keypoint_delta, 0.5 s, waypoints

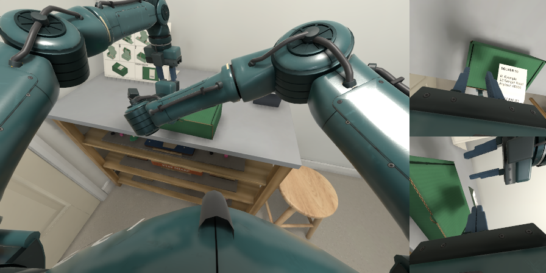R -73 267 442, 27 26 92, 7 -96 25, 0. L -138 280 540, 0 100 0, 96 0 -28, 36. Base. Head 3 47. Camera 434, 0 73 68, 100 0 0

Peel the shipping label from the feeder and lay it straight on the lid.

R497508500499504500499495502 L500500500 B500500500
